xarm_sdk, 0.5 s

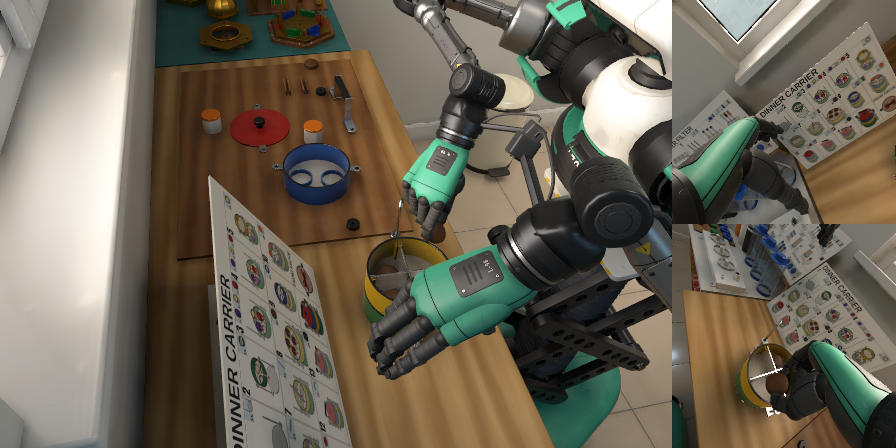R 394 66 170, -3 3 -100, 72 69 0, 17, tips 15 25 124, 15 70 126, 7 44 65, -10 41 58, -22 41 52. L 505 334 316, 0 0 -100, -100 0 0, 96, tips 15 12 123, 21 -106 124, 4 -106 125, -13 -107 122, -28 -104 102. Base. Camera 669 597 802, -14 -66 -74, -98 18 2
right.set_servo_cartesian([394.1, 66.1, 169.7, -179.8, -2.2, 133.6])
right.set_gripper_position(154)
right.move_thumb(15.2, 24.7, 124.3)
right.move_index(15.3, 70.1, 125.7)
right.move_middle(6.7, 44.1, 64.8)
right.move_ring(-10.4, 41.4, 57.5)
right.move_little(-21.6, 41.0, 52.0)
left.set_servo_cartesian([504.9, 333.9, 315.8, 180.0, 0.0, -90.0])
left.set_gripper_position(850)
left.move_thumb(15.1, 12.0, 123.1)
left.move_index(21.1, -105.7, 124.2)
left.move_middle(4.0, -106.2, 125.3)
left.move_ring(-12.5, -106.9, 121.5)
left.move_little(-28.1, -104.4, 102.2)
base.move(0.0, 0.0, 0.0)

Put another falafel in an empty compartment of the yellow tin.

right.set_servo_cartesian([414.0, 130.3, 147.1, -180.1, 3.4, 133.4])
right.set_gripper_position(19)
right.move_thumb(16.0, 31.2, 123.2)
right.move_index(15.6, 63.5, 124.0)
right.move_middle(6.7, 44.1, 64.7)
right.move_ring(-10.5, 41.5, 57.4)
right.move_little(-21.2, 41.0, 51.9)
left.set_servo_cartesian([504.8, 333.9, 315.3, 180.0, 0.0, -90.0])
